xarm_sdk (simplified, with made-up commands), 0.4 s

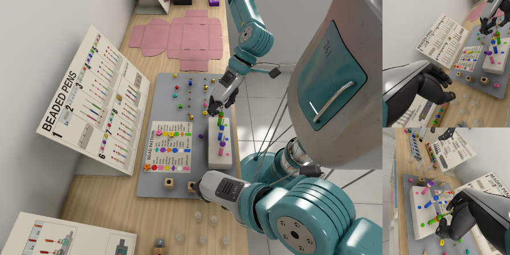R 362 -15 130, 0 0 -100, 77 64 0, 14, tips 18 27 107, 17 67 108, 6 43 74. L 392 280 212, 0 0 -100, -86 50 0, 20, tips 15 -29 125, 24 -64 125, 7 -65 126. Base. Camera 438 398 660, 2 -55 -84, -100 -3 -1
right.set_servo_cartesian([362.1, -15.4, 129.9, 179.8, 0.1, 130.0])
right.set_gripper_position(120)
right.move_thumb(17.6, 26.5, 106.6)
right.move_index(17.3, 67.0, 107.5)
right.move_middle(6.3, 43.2, 74.0)
left.set_servo_cartesian([392.4, 280.1, 211.9, -179.7, -0.1, -120.2])
left.set_gripper_position(180)
left.move_thumb(15.2, -29.1, 124.6)
left.move_index(23.8, -64.1, 125.4)
left.move_middle(6.9, -64.9, 125.8)
base.move(0.0, 0.0, 0.0)

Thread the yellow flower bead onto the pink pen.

right.set_servo_cartesian([390.7, -13.7, 182.0, 179.8, 0.2, 130.1])
right.set_gripper_position(160)
right.move_thumb(16.6, 23.5, 106.6)
right.move_index(17.2, 69.6, 107.6)
right.move_middle(6.3, 43.3, 73.5)
left.move_thumb(15.2, -28.7, 124.5)
left.move_index(23.8, -64.8, 125.5)
left.move_middle(6.9, -65.0, 125.8)
